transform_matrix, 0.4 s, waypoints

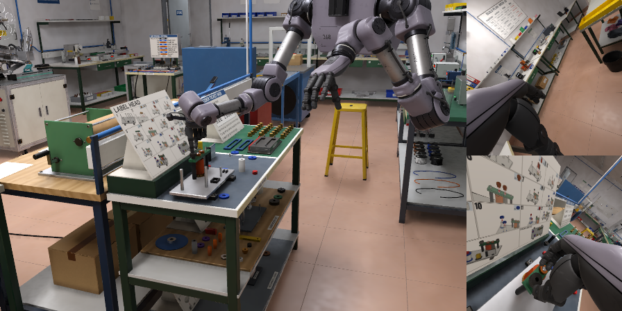R 498 -355 959, -3 -3 -100, -61 -79 4, 37, tips 15 21 124, 23 72 125, 5 73 125, -11 40 66, -27 38 59. L 438 231 1196, 13 16 -98, -99 11 -12, 96, tips 15 12 123, 26 -105 124, 5 -106 125, -16 -106 122, -40 -102 103. Base. Camera 1345 1000 1424, -58 -76 -30, -79 62 -2
right matrix: 0.788 -0.615 -0.027 0.498 -0.615 -0.788 -0.031 -0.355 -0.003 0.041 -0.999 0.959; gripper: 0.037; thumb: 0.015 0.021 0.124; index: 0.023 0.072 0.125; middle: 0.005 0.073 0.125; ring: -0.011 0.040 0.066; little: -0.027 0.038 0.059
left matrix: -0.086 -0.987 0.133 0.438 -0.981 0.107 0.162 0.231 -0.174 -0.117 -0.978 1.196; gripper: 0.096; thumb: 0.015 0.012 0.123; index: 0.026 -0.105 0.124; middle: 0.005 -0.106 0.125; ring: -0.016 -0.106 0.122; little: -0.040 -0.102 0.103
base: 0.000 0.000 0.000

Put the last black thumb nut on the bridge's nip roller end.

right matrix: 0.799 -0.601 -0.026 0.498 -0.602 -0.798 -0.029 -0.354 -0.003 0.039 -0.999 0.960; gripper: 0.039; thumb: 0.015 0.016 0.126; index: 0.024 0.079 0.127; middle: 0.005 0.065 0.121
left matrix: -0.086 -0.987 0.134 0.438 -0.981 0.107 0.161 0.231 -0.174 -0.117 -0.978 1.196
